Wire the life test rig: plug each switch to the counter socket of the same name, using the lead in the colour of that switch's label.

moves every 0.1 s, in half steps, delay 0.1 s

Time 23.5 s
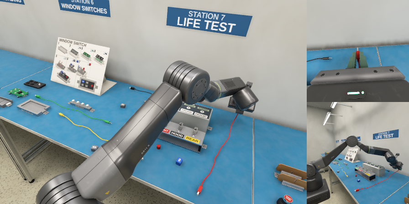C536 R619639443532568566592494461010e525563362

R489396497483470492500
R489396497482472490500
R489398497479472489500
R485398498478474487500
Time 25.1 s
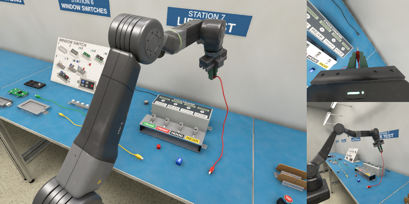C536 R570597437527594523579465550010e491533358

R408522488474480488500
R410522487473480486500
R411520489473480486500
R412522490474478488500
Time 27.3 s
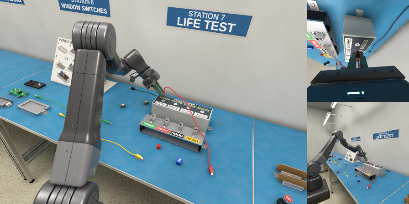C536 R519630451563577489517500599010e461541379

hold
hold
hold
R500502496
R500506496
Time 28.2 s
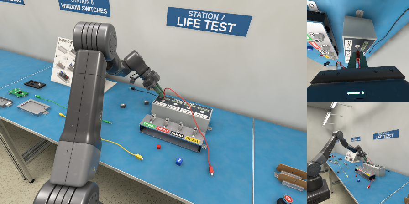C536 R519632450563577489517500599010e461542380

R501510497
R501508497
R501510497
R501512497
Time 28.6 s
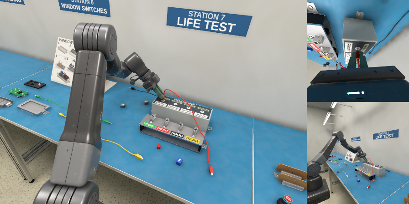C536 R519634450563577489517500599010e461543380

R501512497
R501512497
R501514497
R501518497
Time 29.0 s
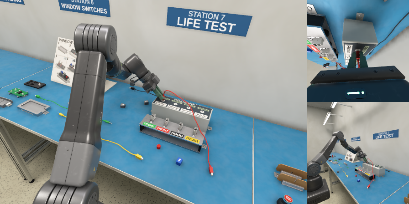C536 R519636450564576489517499599010e461544381

R501520497
R501520497
R501522497
R501526497
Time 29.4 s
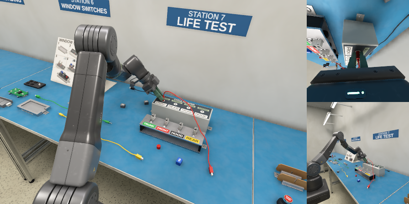C536 R519637450565576489517499599010e461544382

R502500499501500502500
R501500497499500503500
hold
hold
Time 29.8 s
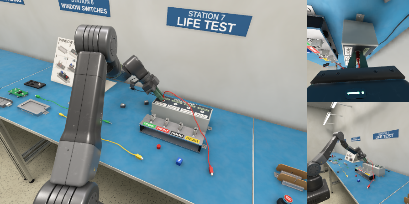C536 R519637451564576489517500599010e461544382

hold
hold
R501496497499500503500
hold
R500494496
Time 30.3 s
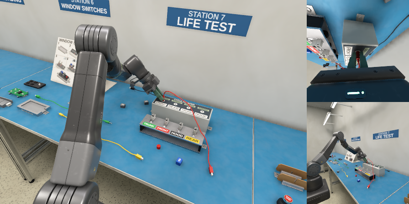C536 R519637451564576489517500599010e461544382

hold
hold
R501498497500500500500
hold
hold
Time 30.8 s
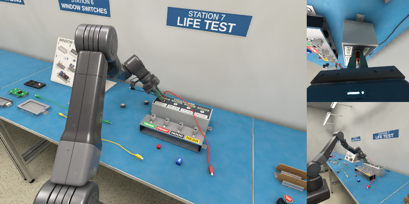C536 R519637451563577490517500599010e462544381

hold
hold
hold
hold
hold
R501498497500500500516
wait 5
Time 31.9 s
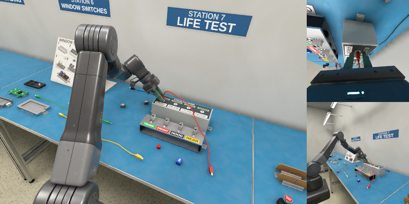C536 R519637450563577489517500599026e462544381

R496492498
R485462498500502500500
R476430496500506500500
R483410484500520500500
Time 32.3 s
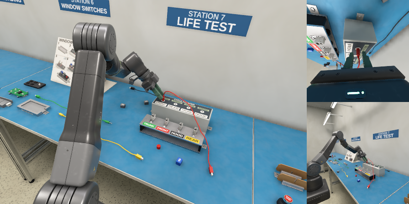C536 R517631450563577489518500598026e461543380

R498404471501532502500
R517410455501536502500
R532424441501538502500
R546454425501538502500
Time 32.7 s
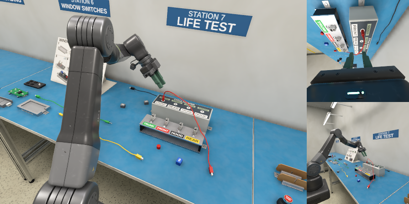C536 R518612443558577475540499592026e461537375

R553484414498538501500
R554508408498538501500
R553522409501538502500
R551528410503538501500
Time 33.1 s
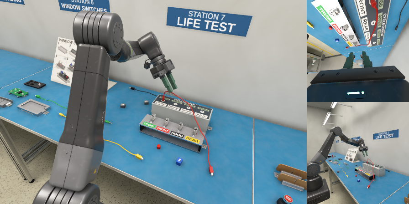C536 R529610424548578459565500576026e467533369

R552532412500538500500
R550536413501538502500
R551536415501536502500
R550534413500536500500
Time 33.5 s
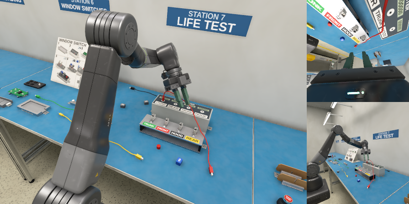C536 R540617405533579449584500554026e476532365

R548538414500538500500
R548542417503538501500
R549546419503536501500
R545550421502536499500
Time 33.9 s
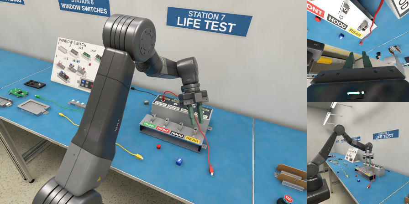C536 R552627387517580442596500528026e487534362

R544556426502538499500
R540564431503538501500
R538568435502536499500
R531566446500530500500
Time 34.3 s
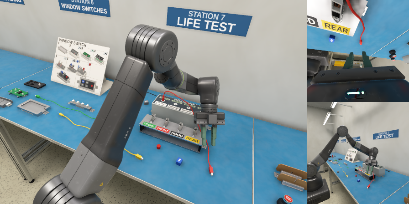C536 R562640371499581441600500499026e501539360

R523556460500522500500
R510530478502512499500
hold
R497496499
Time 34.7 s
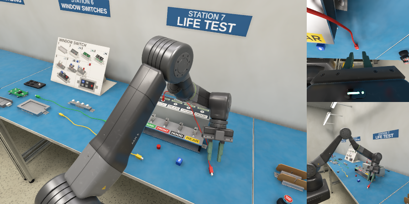C536 R566650363491581442599500485026e510545359

hold
hold
hold
R496498500
hold
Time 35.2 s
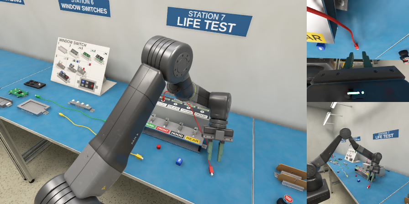C536 R566650364491581442599500485026e510545359

hold
R496502498500498500500
R495518491503488501500
R492536484506480499500
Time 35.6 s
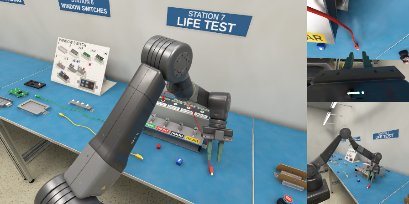C536 R566650364491581442599500486026e510545359

R491542482506482499500
R493540485504488500500
R498528492502494499500
R498512497
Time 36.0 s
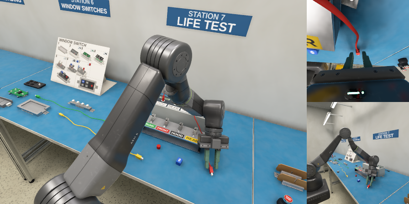C536 R565659360499583444600500498026e510545359

hold
R499500498
R499500498500500500474
hold
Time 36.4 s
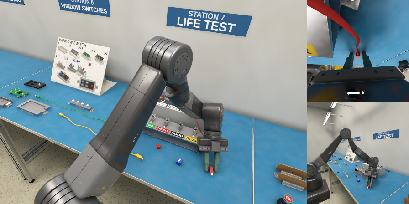C536 R565661360500583445600500499026e510546360

R497498499
hold
hold
hold
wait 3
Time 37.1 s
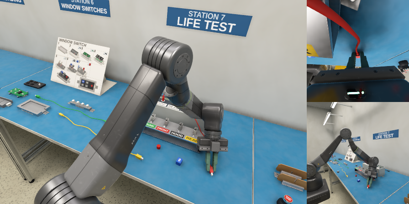C536 R565661360499583445600500499011e510546360

hold
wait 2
R494478501509494495500
R491458505516488492500
R487452510523486488500
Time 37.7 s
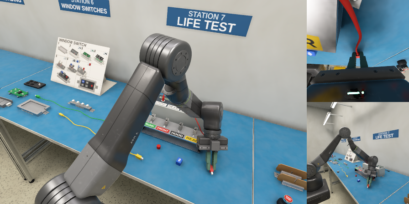C536 R564658361503585448600498502011e509544358

R485460514527484486500
R482464516528480485500
R481466519529480487500
R477468521529480490500
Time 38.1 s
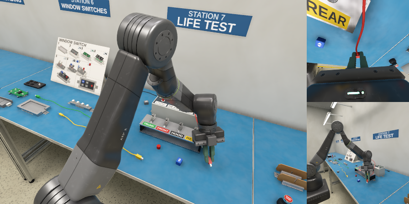C536 R561650364518593468598486514011e498531349

R475470525529478490500
R473474526527476491500
R472476527528476492500
R471478529527474495500
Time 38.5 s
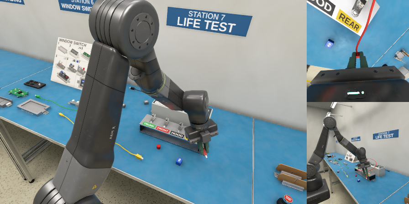C536 R556644369529595492593474526011e487522340

R469478530527474498500
R469480533526474501500
R468484531524472502500
R468486531523472503500
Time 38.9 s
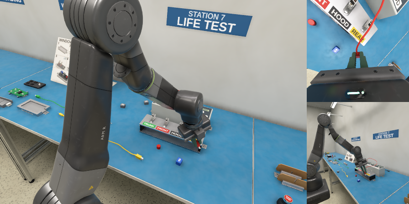C536 R549639377529594517586466538011e480517332

R469486530520472506500
R470486532517472508500
R469488533516472511500
R465488535516470514500
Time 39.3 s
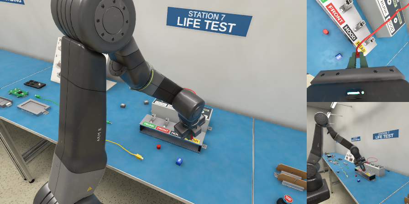C536 R543637384519591536578464551011e477516328

R465486538515470517500
R465486538512470520500
R465486538511470522500
R466488537507470524500
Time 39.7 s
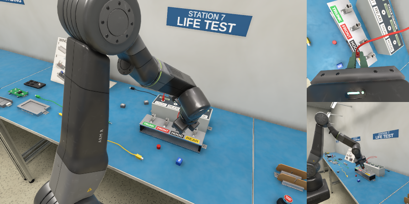C536 R535634392498588547570468564011e479516328

R468490536506470525500
R470490535502472527500
R470490535501474528500
R469492538501476528500
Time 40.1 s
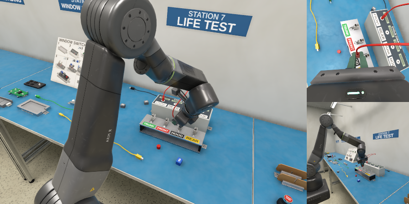C536 R528631400471583547560478577011e486519334

R472494538499476529500
R476496538497478530500
R481502538494480529500
R483516534495482526500
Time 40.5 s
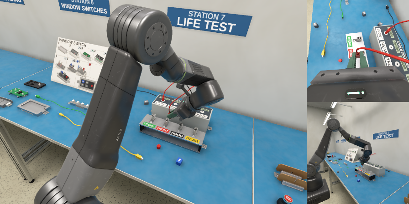C536 R523631409445575538549492587011e494526343

R486526527497486523500
R492516514498492513500
R498504504
R496498498500500500500
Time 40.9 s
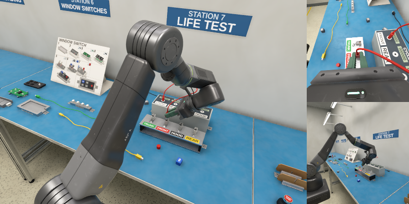C536 R521635414433567530541500591011e502535353

hold
hold
hold
hold
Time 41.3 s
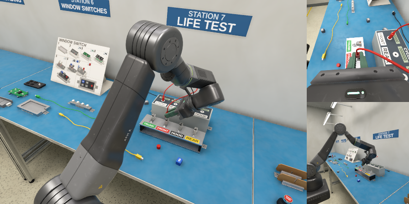C536 R521635414433567530541500591011e502535353

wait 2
R499500498
R500504500
R501506502
R500508500
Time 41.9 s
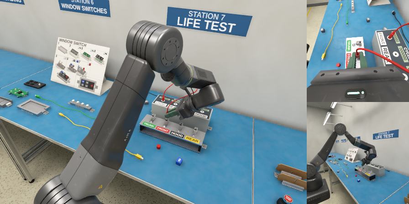C536 R521635414433567530541500591011e502535353

R499510498
R499510498
R497508499
R497508499
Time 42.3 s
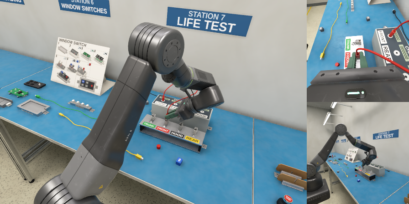C536 R522637414433567530541500591011e503537354

R497510499
R500512500
R500514500
R498518501
